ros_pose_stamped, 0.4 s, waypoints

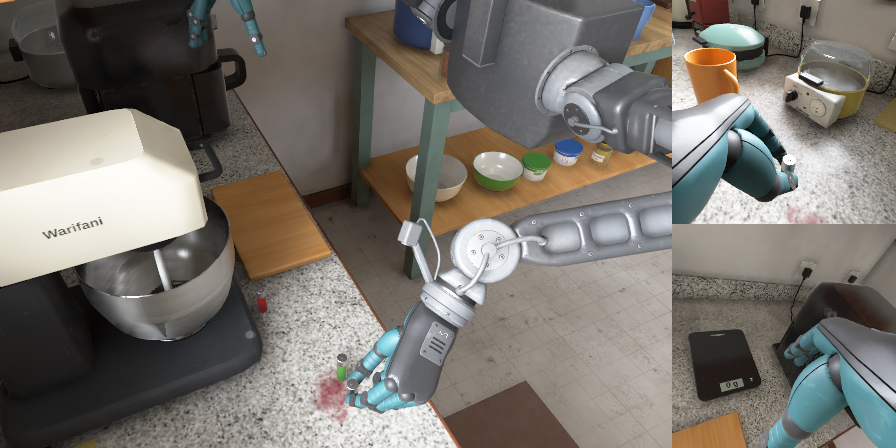R 575 -53 304, 10 13 -99, 72 -69 -2, 96, tips 15 -12 123, 21 106 124, 4 106 125, -13 107 122. L 596 474 96, 54 -32 -78, -50 -86 0, 1, tips 15 -36 124, 16 -60 125, 6 -44 67, -10 -41 59. Camera 756 766 669, -30 -67 -68, -91 41 0
right_pose: {position: {x: 0.5750, y: -0.0526, z: 0.3037}, orientation: {x: -0.916, y: -0.392, z: -0.074, w: 0.040}}
right_gripper: {position: 0.0960}
right_thumb: {thumb_x: 0.0149, thumb_y: -0.0120, thumb_z: 0.1231}
right_index: {index_x: 0.0211, index_y: 0.1056, index_z: 0.1242}
right_middle: {middle_x: 0.0039, middle_y: 0.1063, middle_z: 0.1253}
right_ring: {ring_x: -0.0126, ring_y: 0.1067, ring_z: 0.1216}
left_pose: {position: {x: 0.5963, y: 0.4741, z: 0.0959}, orientation: {x: 0.910, y: -0.245, z: 0.323, w: 0.089}}
left_gripper: {position: 0.0006}
left_thumb: {thumb_x: 0.0149, thumb_y: -0.0364, thumb_z: 0.1240}
left_index: {index_x: 0.0155, index_y: -0.0599, index_z: 0.1254}
left_middle: {middle_x: 0.0063, middle_y: -0.0440, middle_z: 0.0672}
left_ring: {ring_x: -0.0100, ring_y: -0.0407, ring_z: 0.0585}

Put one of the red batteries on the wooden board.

right_pose: {position: {x: 0.5751, y: -0.0530, z: 0.3032}, orientation: {x: -0.916, y: -0.392, z: -0.073, w: 0.039}}
left_pose: {position: {x: 0.5709, y: 0.4684, z: 0.1151}, orientation: {x: 0.879, y: -0.338, z: 0.311, w: 0.124}}
left_gripper: {position: 0.0000}
left_thumb: {thumb_x: 0.0160, thumb_y: -0.0503, thumb_z: 0.1189}
left_index: {index_x: 0.0177, index_y: -0.0462, index_z: 0.1211}
left_middle: {middle_x: 0.0063, middle_y: -0.0450, middle_z: 0.0626}
left_ring: {ring_x: -0.0100, ring_y: -0.0425, ring_z: 0.0562}
